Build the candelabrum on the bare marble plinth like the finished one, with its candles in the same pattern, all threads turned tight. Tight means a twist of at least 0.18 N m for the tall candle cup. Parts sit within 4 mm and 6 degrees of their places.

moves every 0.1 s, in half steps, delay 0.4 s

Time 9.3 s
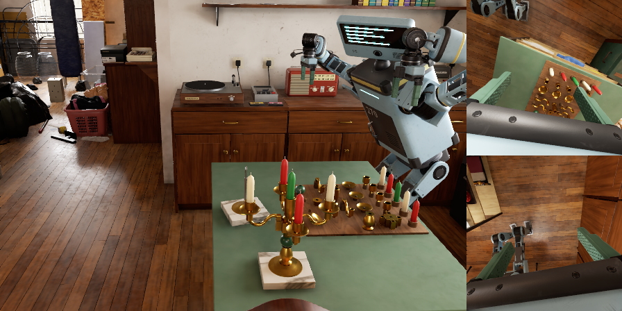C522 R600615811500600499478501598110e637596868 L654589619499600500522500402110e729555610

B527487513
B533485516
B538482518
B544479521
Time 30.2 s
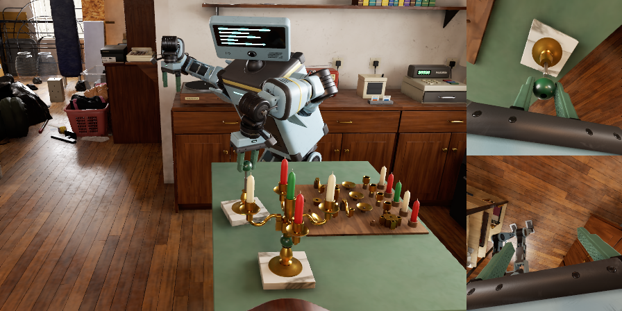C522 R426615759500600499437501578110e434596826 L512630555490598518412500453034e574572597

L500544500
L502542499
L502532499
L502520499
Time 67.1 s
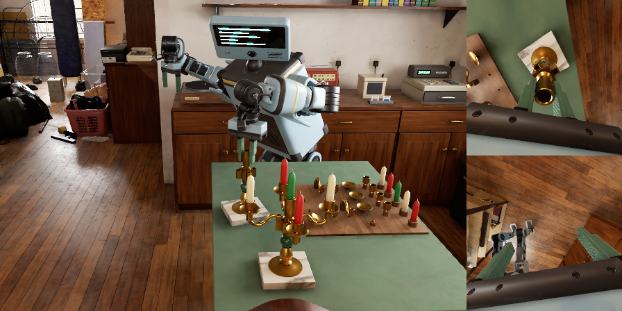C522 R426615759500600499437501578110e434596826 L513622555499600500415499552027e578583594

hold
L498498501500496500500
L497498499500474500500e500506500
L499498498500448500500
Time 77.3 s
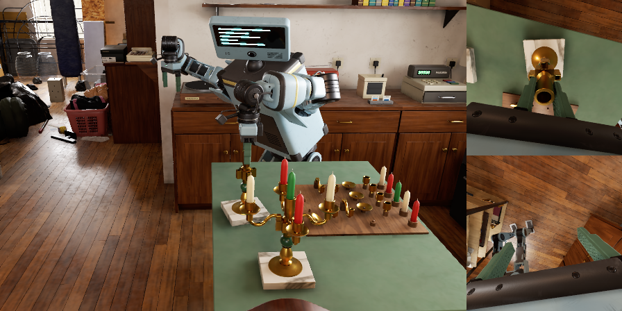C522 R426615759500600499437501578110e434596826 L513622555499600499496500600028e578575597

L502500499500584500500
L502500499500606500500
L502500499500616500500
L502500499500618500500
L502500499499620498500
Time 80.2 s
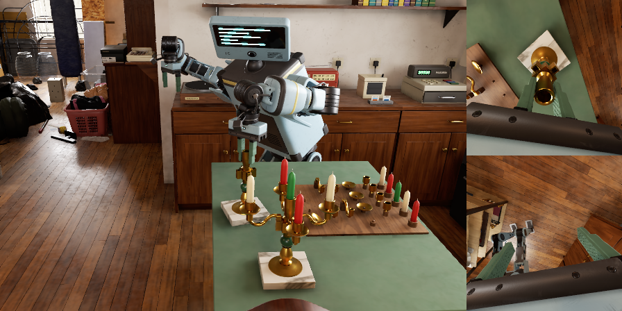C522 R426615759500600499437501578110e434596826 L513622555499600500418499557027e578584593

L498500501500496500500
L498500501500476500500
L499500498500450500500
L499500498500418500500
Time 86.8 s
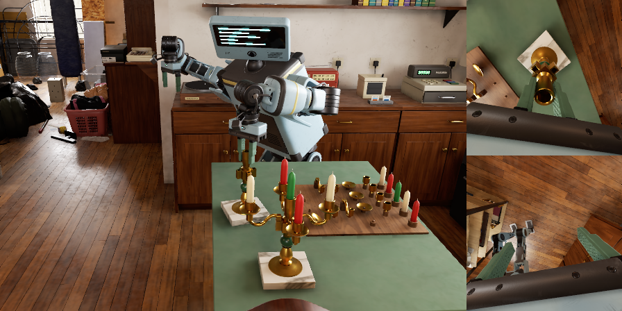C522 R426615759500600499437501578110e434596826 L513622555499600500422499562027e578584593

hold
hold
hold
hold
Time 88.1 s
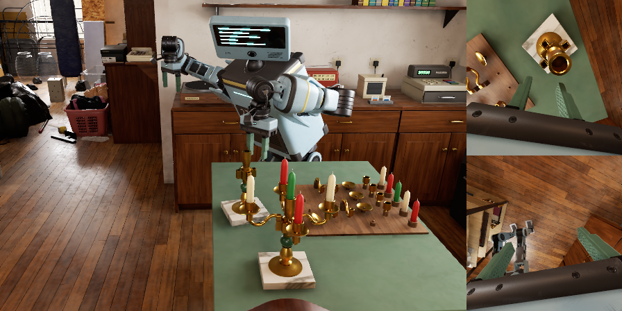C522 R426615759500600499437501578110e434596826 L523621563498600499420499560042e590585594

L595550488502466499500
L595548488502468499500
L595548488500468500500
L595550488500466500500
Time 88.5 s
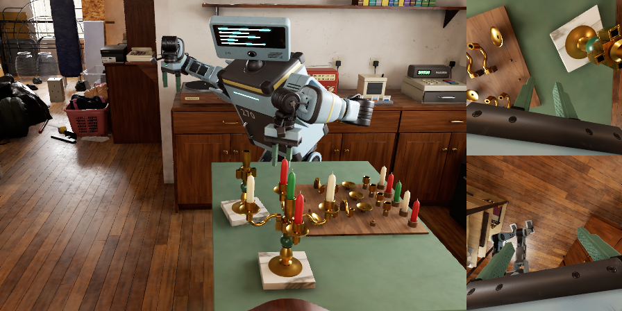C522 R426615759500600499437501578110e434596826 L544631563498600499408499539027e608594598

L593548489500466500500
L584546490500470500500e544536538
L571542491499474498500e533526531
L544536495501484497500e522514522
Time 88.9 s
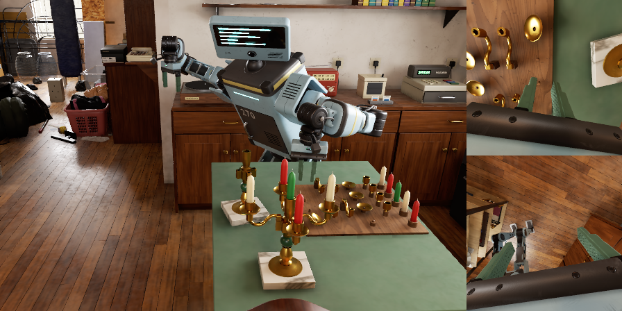C522 R426615759500600499437501578110e434596826 L565642560498600499401498515026e623605605

L518530498500494500500
L504518499
hold
hold
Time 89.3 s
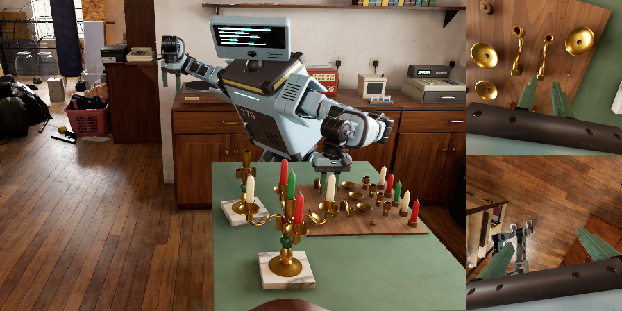C522 R426615759500600499437501578110e434596826 L582652558499600499400499494026e633614613

L498516501
L496532501502500499500
L497534502
L498526501
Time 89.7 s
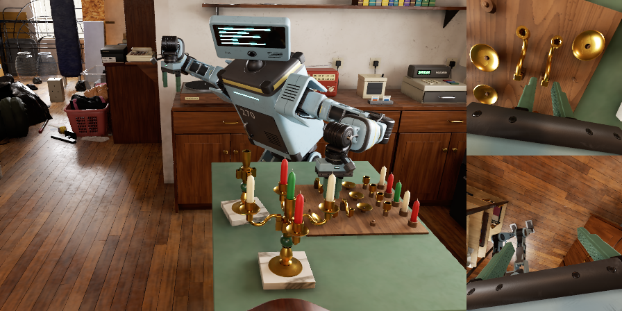C522 R426615759500600499437501578110e434596826 L583655558498600499400498492026e634615615

hold
L500504500
L500500500
L500500500500500500474
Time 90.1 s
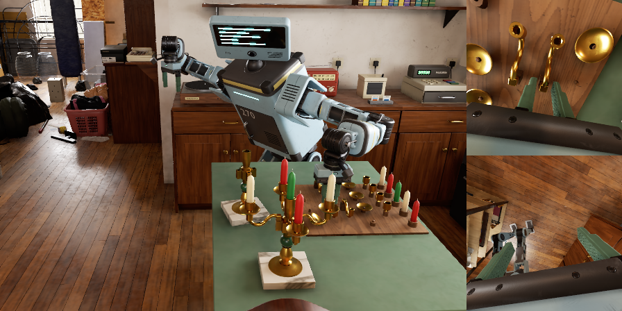C522 R426615759500600499437501578110e434596826 L582661558499600500400499492026e634615615

hold
hold
L500500500
hold
hold
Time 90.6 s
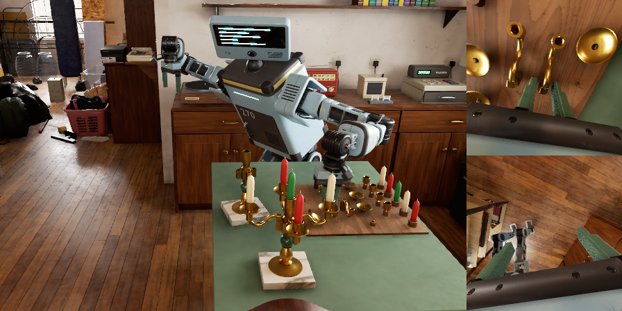C522 R426615759500600499437501578110e434596826 L582662558499600500400499492019e634615615

L500500500500500500510
L500500500500500500509
hold
hold
L500498500
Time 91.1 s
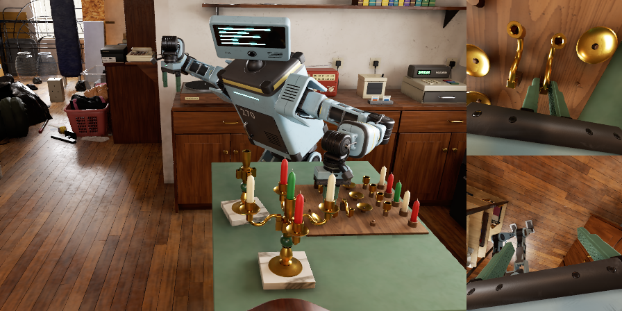C522 R426615759500600499437501578110e434596826 L582662558499600500400499493018e634615615

L500494500
L499492498
L499492498
L500494500500498500500
hold
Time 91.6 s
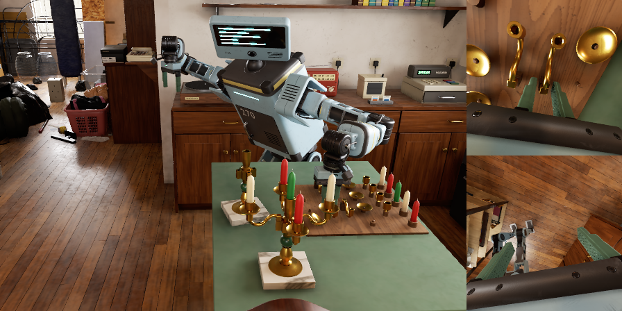C522 R426615759500600499437501578110e434596826 L582661558499600500400499493026e634615615

hold
L500500500500500500474
hold
hold
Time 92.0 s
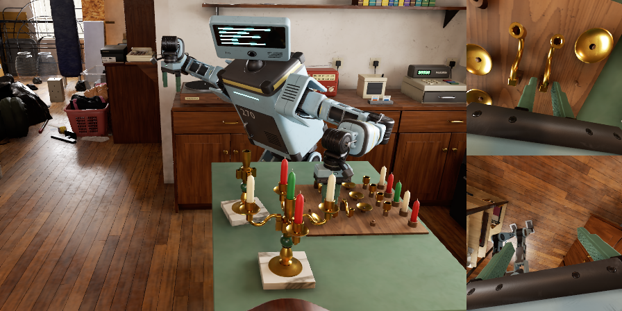C522 R426615759500600499437501578110e434596826 L582660558499600500400499492026e634615615

hold
hold
hold
L500482500
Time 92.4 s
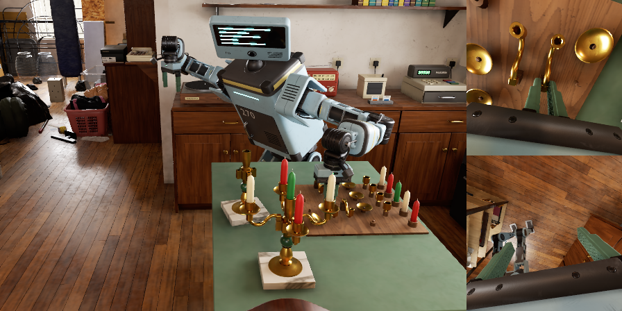C522 R426615759500600499437501578110e434596826 L582660558499600500400499492013e634615615

L499462498
L497444499499498498500
L493434500499494498500
L481428500500478500500
L467428500500458500500
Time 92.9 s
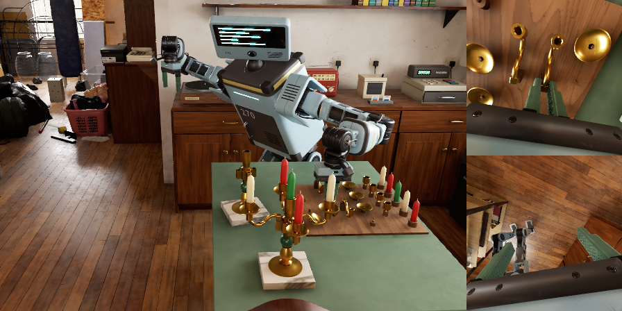C522 R426615759500600499437501578110e434596826 L582657558499600500400499492012e634615615

L452438500499436498500
L442450502498420497500
L437460503498414497500
L435462502496412498500
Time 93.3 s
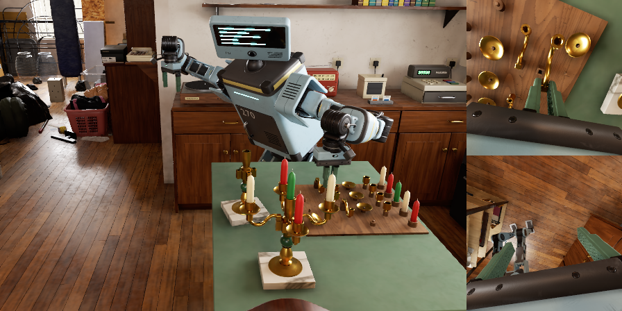C522 R426615759500600499437501578110e434596826 L580643558499600499402499480012e631612612

L437462503497412499500
L437460503497412499500e455464475
L437460503499412498500e447466475
L436462504501412497500
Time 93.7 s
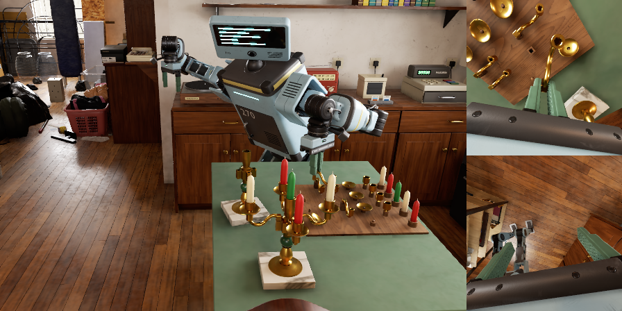C522 R426615759500600499437501578110e434596826 L567632558502600499430500429012e624605606

L437460503499414498500
L436460504499414498500
L436462504499412498500e444448491
L436462504499412498500e448436501
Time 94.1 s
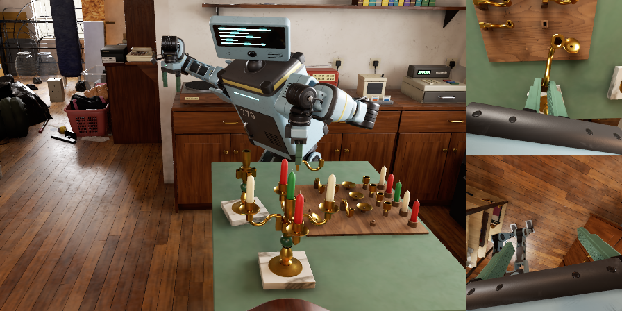C522 R426615759500600499437501578110e434596826 L553624559503600500488500401012e613597600

L437460503500412500500e447440504
L437460503500412500500e442450502
L436460504500412500500e440458504
L436462504500414500500e438464505
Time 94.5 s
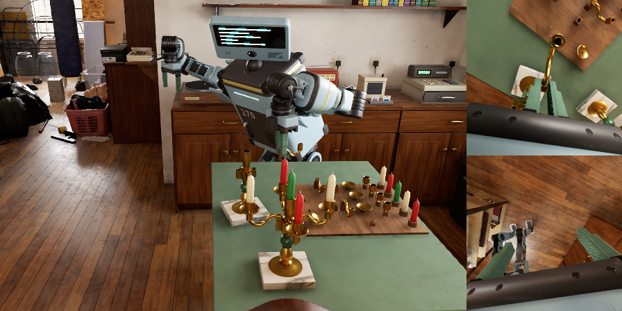C522 R426615759500600499437501578110e434596826 L539615560504600503551500414012e601587597

L436466504500412500500e440470506
L437476503500416500500
L449504503500430500500
L462532501500448500500
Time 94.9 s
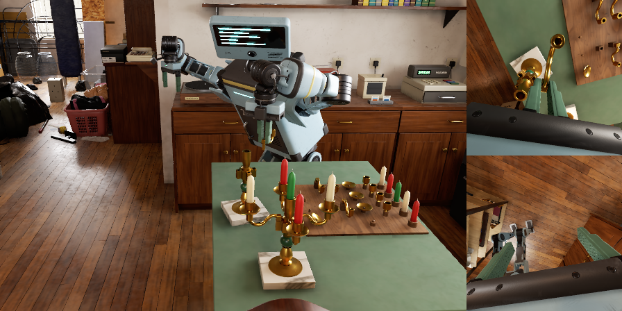C522 R426615759500600499437501578110e434596826 L526608561502600505590501456012e588575597

L478544500500470500500
L491542501501486502500
L498538501501494502500
L500534500
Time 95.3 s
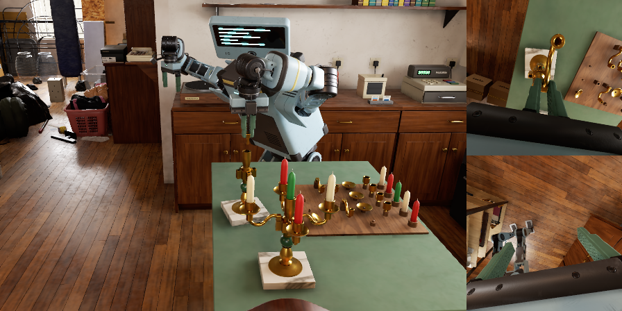C522 R426615759500600499437501578110e434596826 L512605562498600506598501520012e576570598

L500530500
L500530500
L500526500
L501522502
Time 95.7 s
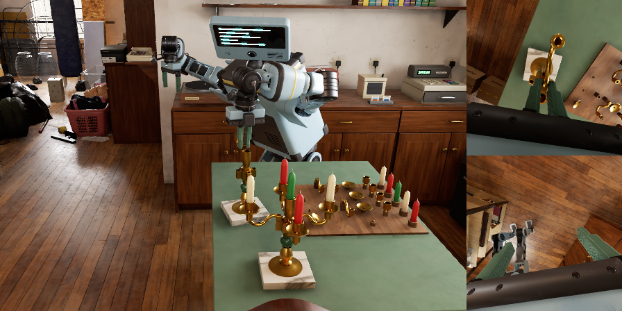C522 R426615759500600499437501578110e434596826 L510614562497600506595501530012e577573597

hold
L500504500
L500500500
hold
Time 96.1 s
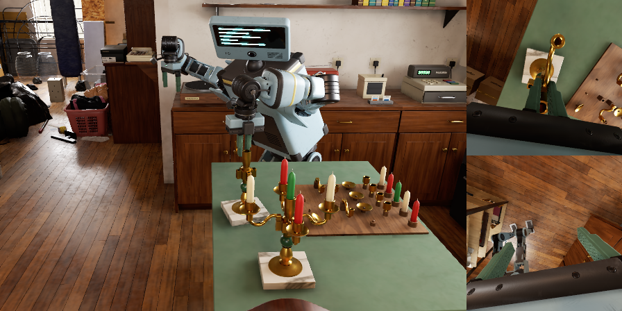C522 R426615759500600499437501578110e434596826 L510620562497600506595501530012e578575596

hold
L501502502497500499500
L503506501496500501500
L503508501
L500510500
L500514500
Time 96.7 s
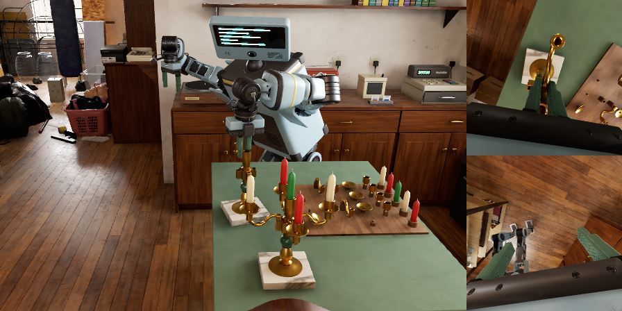C522 R426615759500600499437501578110e434596826 L510621562497600506595501530012e578576596

L500516500
L500516500
L500516500
L500514500
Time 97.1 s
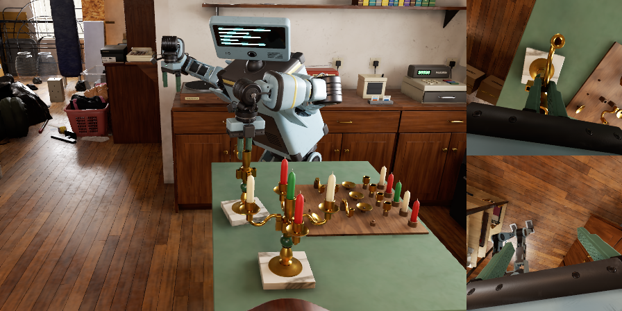C522 R426615759500600499437501578110e434596826 L510623562497600504595502530012e580576596

L500512500
hold
hold
hold
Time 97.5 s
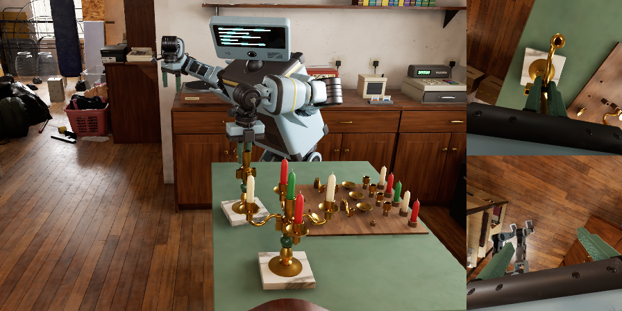C522 R426615759500600499437501578110e434596826 L510626562497600504595502530012e580577596

L500500500500500500514
hold
hold
hold
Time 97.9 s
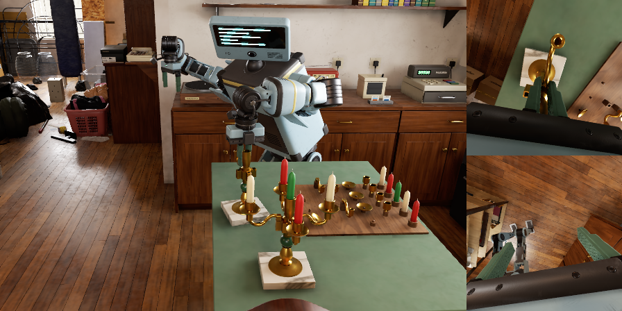C522 R426615759500600499437501578110e434596826 L510628562497600504595502530012e580578595

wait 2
L500482500
L501460502
L513444508
L530446516500502500500
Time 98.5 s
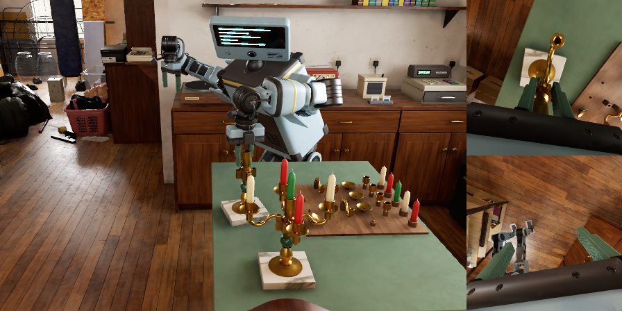C522 R426615759500600499437501578110e434596826 L510628562497600504595502530026e580578595

L555480529499506498500e562512503
L577520540499508498500
L589540547499508498500
L589544547499508498500
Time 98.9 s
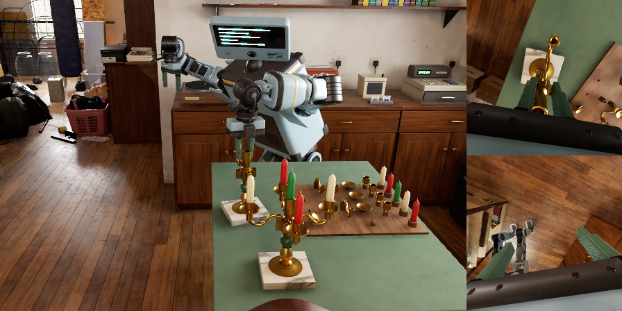C522 R426615759500600499437501578110e434596826 L511621562497600504595502530026e581575596

L587546548499510498500
L588546550500510500500
L587546548500508500500
L587546548499508498500
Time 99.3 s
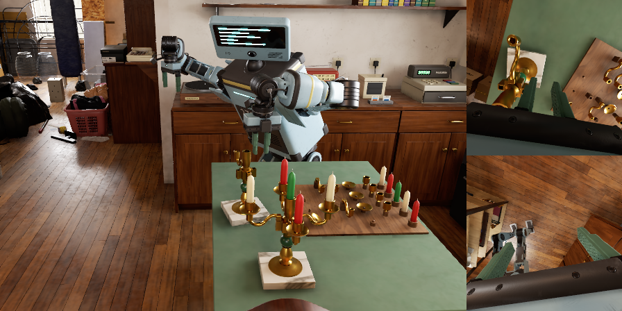C522 R426615759500600499437501578110e434596826 L527622570498600503597502525026e598581597

L587546548499508498500
L589544547499508498500e563606552
L586544546499510498500e560592561
L585544545501510497500e562568572
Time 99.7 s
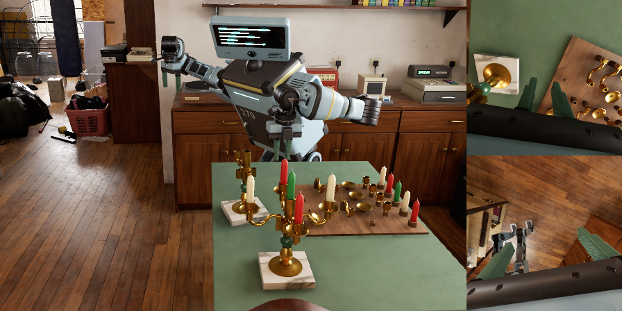C522 R426615759500600499437501578110e434596826 L546632581498600501598502519026e618597602

L581542543501508497500e562546579
L573540538499506498500e556528581
L548538526e542514563
L522532512e527492537
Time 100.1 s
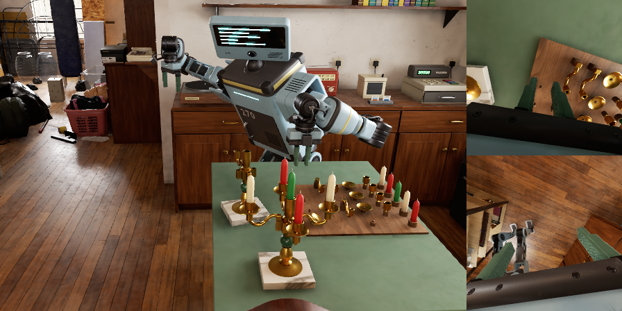C522 R426615759500600499437501578110e434596826 L562640590498600500599502513026e632620614

L506520501
L500506500
hold
hold
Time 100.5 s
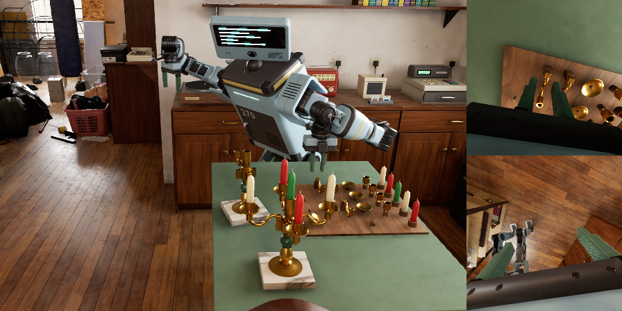C522 R426615759500600499437501578110e434596826 L579651599499600499600501508026e643627630

L500518500e507490507
L502534499502502499500e512482511
L502534499e512486511
L500526500e507488507
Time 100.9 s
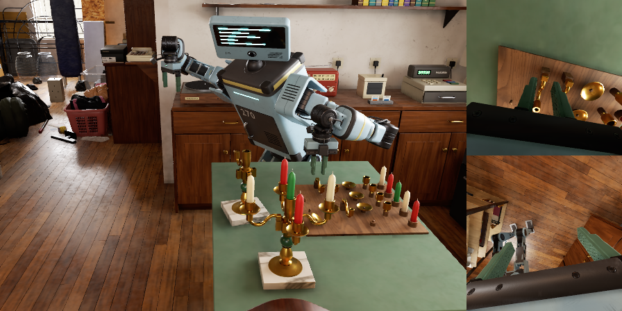C522 R426615759500600499437501578110e434596826 L580653599499600499600501508026e645626632

L500514500e506492506
hold
L500500500
L500500500498500501474
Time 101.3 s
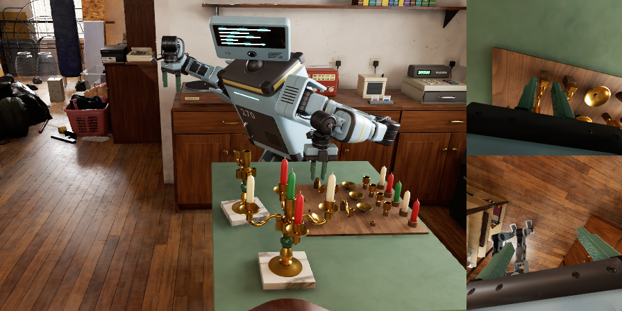C522 R426615759500600499437501578110e434596826 L580659599500600500600500507026e647623634

hold
L500500500500500500500
hold
hold
hold
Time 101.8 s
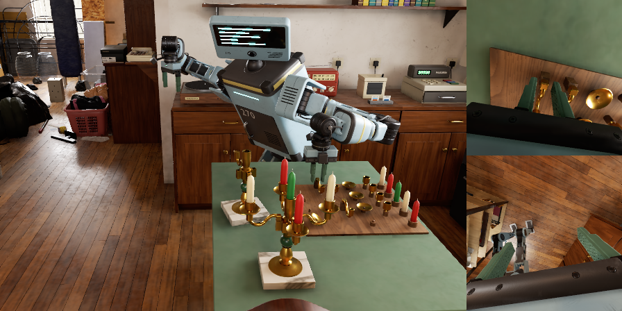C522 R426615759500600499437501578110e434596826 L580660599500600499600501507021e647622634

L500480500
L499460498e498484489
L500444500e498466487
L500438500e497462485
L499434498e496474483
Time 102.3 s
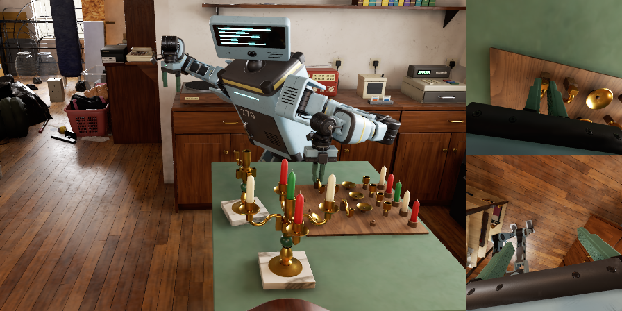C522 R426615759500600499437501578110e434596826 L580660599499600499600501507012e647622634

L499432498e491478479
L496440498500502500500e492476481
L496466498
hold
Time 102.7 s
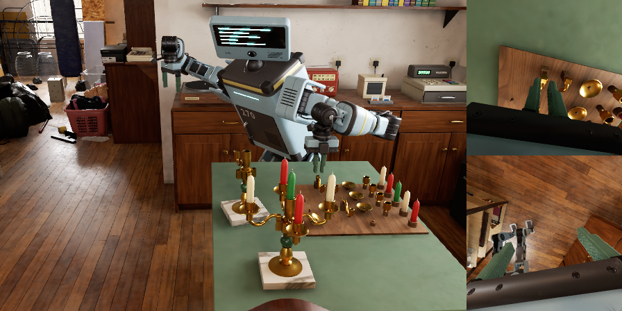C522 R426615759500600499437501578110e434596826 L580649599499600499600501507010e647617632

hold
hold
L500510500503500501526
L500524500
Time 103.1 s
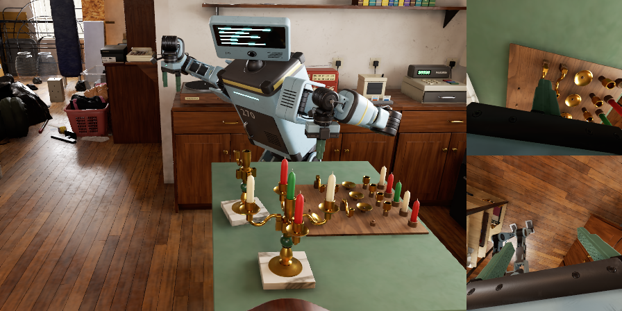C522 R426615759500600499437501578110e434596826 L579637599499600499600501506000e645612628

L502540499506500501500
L503550501507498500500
L503550501509498499500
L502542499507500500500
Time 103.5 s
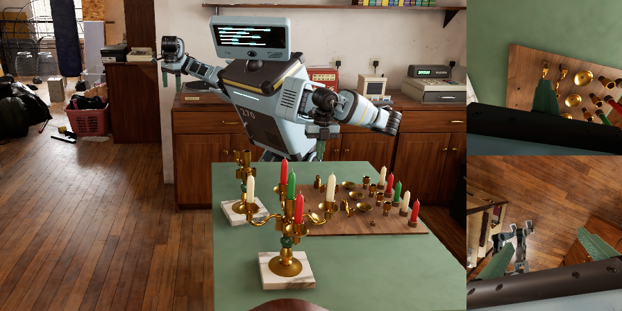C522 R426615759500600499437501578110e434596826 L579638599499600500600501506000e645612628

L502526499
L502512499501500502500
hold
L500500500
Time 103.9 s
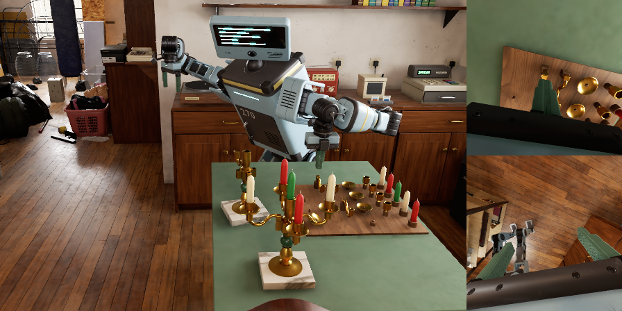C522 R426615759500600499437501578110e434596826 L580648599499600505600500507006e646613630

hold
hold
hold
hold
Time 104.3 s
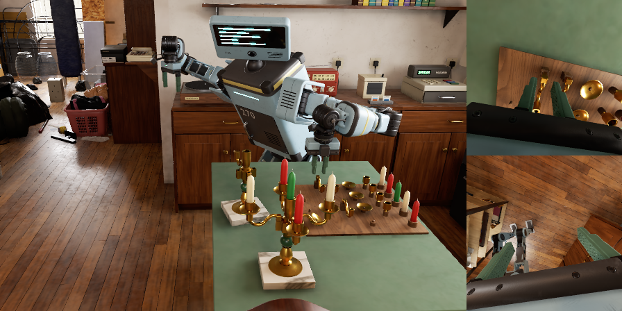C522 R426615759500600499437501578110e434596826 L580652598498600507600501507026e647614631

L497500499
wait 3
L503514501502498499500
L503528501
L501530502502500499500
L501524502
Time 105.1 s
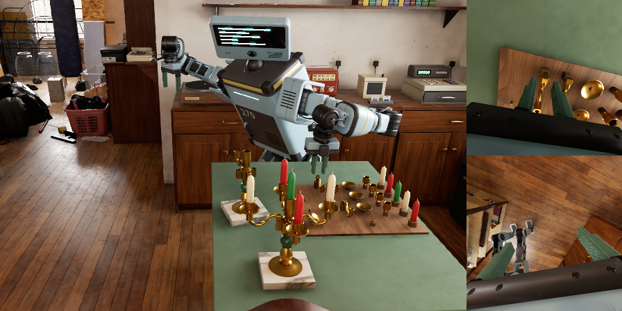C522 R426615759500600499437501578110e434596826 L580652598498600507600501507026e647613631

L500514500
hold
hold
L500500500500500500474
